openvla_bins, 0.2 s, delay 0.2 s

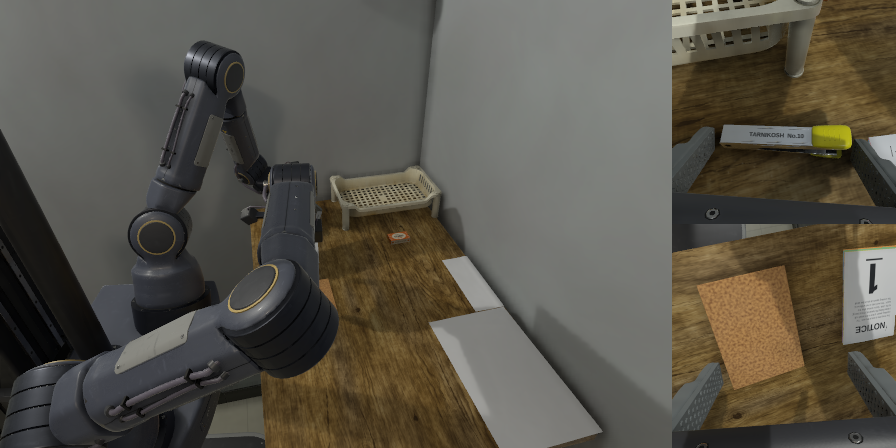R -71 76 847, 0 64 77, -9 -77 63, 101. L -62 -9 1135, 72 62 32, -12 57 -82, 110. Base. Camera 1572, -3 -82 -57

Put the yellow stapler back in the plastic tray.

128 128 128 128 128 128 234 129 128 128 128 128 128 248 128 128 128
